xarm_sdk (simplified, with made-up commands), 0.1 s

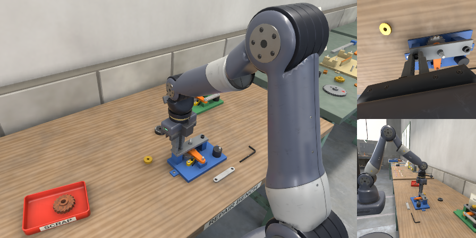R 484 -21 78, 0 0 -100, 17 -99 0, 12. Base. Camera 14 365 641, 63 -51 -59, -60 -80 5
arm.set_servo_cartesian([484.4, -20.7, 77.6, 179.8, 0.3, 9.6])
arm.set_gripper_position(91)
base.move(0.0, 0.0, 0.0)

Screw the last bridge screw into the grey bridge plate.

arm.set_servo_cartesian([484.9, -20.4, 77.4, 179.8, 0.3, 21.1])
arm.set_gripper_position(207)
base.move(0.0, -0.1, 0.0)
